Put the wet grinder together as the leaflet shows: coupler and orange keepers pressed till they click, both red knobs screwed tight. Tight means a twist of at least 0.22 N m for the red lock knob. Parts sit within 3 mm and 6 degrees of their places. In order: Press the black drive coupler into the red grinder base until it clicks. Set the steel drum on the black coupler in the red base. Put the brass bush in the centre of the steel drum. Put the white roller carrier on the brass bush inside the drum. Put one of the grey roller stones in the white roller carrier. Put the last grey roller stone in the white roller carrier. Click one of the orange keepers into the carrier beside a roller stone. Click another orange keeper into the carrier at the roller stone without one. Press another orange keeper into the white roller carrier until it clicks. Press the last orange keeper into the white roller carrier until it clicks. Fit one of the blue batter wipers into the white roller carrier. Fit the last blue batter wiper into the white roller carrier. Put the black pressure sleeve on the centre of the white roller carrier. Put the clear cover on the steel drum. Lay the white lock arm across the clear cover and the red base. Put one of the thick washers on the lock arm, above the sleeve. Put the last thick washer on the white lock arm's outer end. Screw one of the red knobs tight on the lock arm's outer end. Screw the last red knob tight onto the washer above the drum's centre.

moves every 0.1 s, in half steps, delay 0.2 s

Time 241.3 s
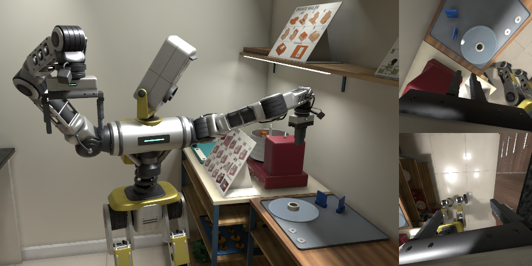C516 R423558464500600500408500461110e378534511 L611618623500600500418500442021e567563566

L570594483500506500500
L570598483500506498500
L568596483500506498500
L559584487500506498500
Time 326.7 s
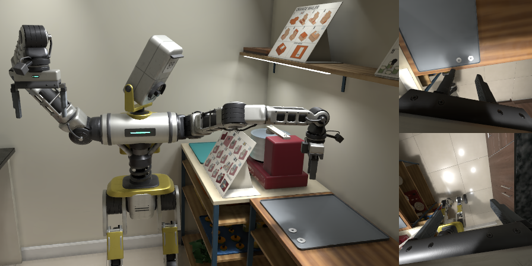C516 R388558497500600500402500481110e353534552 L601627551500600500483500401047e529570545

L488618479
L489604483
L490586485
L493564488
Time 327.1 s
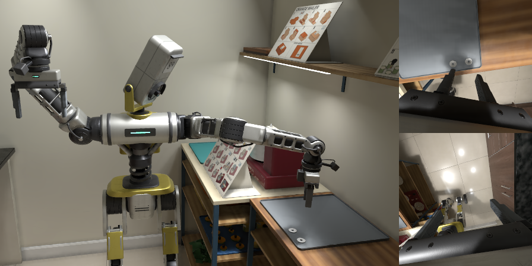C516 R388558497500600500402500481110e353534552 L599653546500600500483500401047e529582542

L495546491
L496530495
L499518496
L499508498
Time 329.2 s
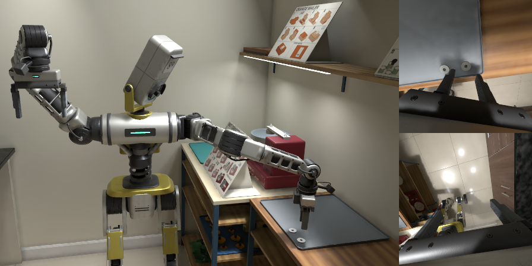C516 R388558497500600500402500481110e353534552 L597668544500600500483500401047e529589541

L501556497
L499550498
L500538500
L499524498
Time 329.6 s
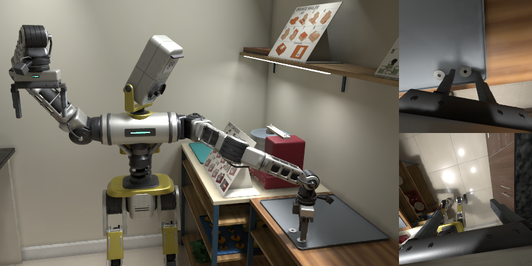C516 R388558497500600500402500481110e353534552 L597680544500600500483500401047e531596542

L500514500
L500508500
hold
hold
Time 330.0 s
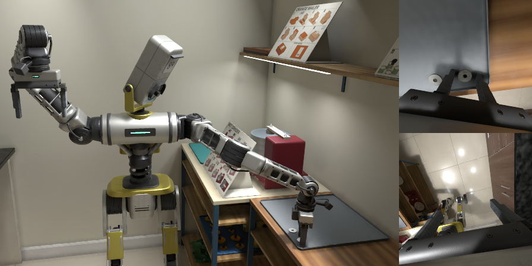C516 R388558497500600500402500481110e353534552 L597683544500600500483500401047e531599543

hold
L500500500500500500460
L500500500500500500460
L500500500500500500460
L500500500500500500490
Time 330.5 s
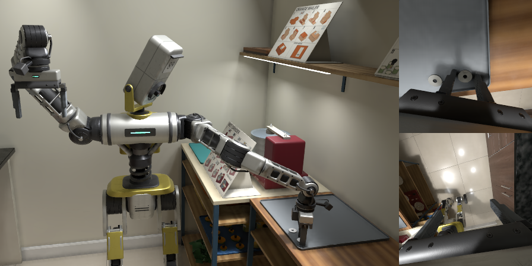C516 R388558497500600500402500481110e353534552 L597684544500600500483500401029e531599543

L500500500500500500490
L500500500500500500490
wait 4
L500478504
L501456513500498500500
L500440532500490500500
L500432556500480500500
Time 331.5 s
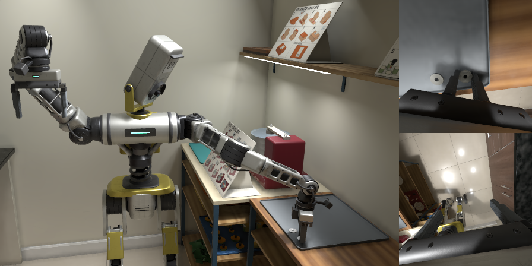C516 R388558497500600500402500481110e353534552 L597679545500600500484500401029e530596542

L500422577500474500500
L500418590500472500500
L500416594501470502500
L500416596501468502500
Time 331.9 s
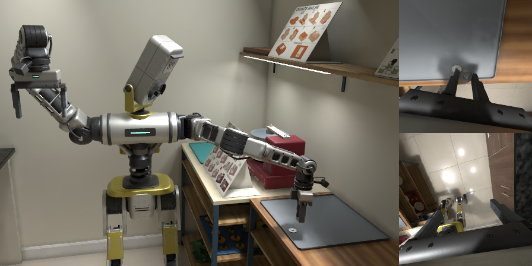C516 R388558497500600500402500481110e353534552 L597663560501600500501500400029e530585543

L500418596501468502500
L501420598500470500500
L499422599500470500500
L500424601503470501500
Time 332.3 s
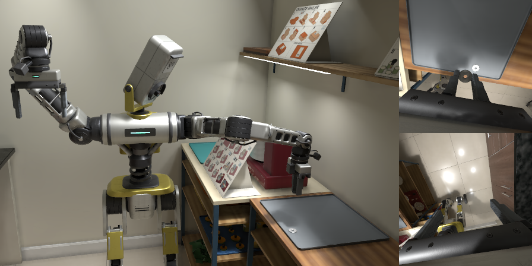C516 R388558497500600500402500481110e353534552 L597645580500600499524499403029e535575547

L501426603503472501500
L501428603500472500500
L500430601500472500500
L499432599500474500500
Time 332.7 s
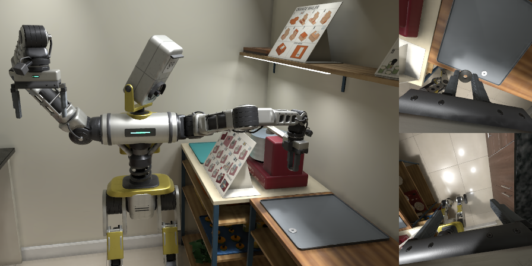C516 R388558497500600500402500481110e353534552 L597629602500600500544500410029e542567556

L499440588501478502500
L499452575501480502500
L500464556502484499500
L501474540502488499500
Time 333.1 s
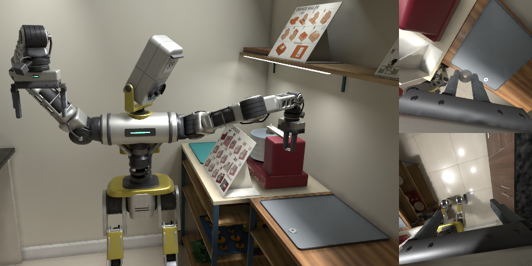C516 R388558497500600500402500481110e353534552 L597616621499600499559500419029e549562567

L501482525500492500500
L501490515
L500496506
hold
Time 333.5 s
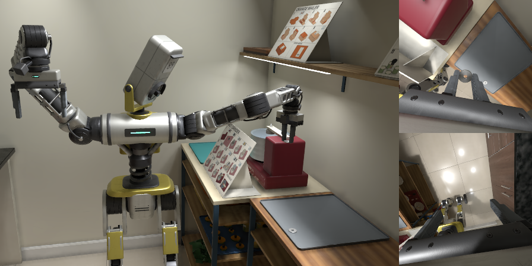C516 R388558497500600500402500481110e353534552 L597612627500600500564500423029e552561571

hold
B499500501
B491500509
B476499524
L500500506 B460499539
